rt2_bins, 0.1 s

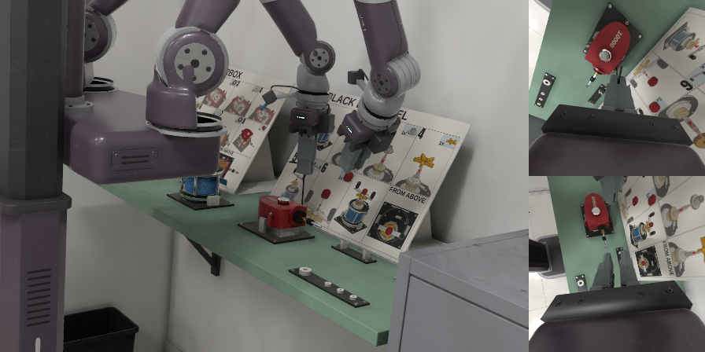R 406 -210 190, 21 57 -79, 97 -6 22, 16. L 431 -53 140, -1 0 -100, 89 45 -1, 2. Base. Camera -615 -1272 511, 59 77 -24, 80 -59 8

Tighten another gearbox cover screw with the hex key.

0 128 128 128 128 128 128 211 129 128 128 127 128 86 255 128 128 128
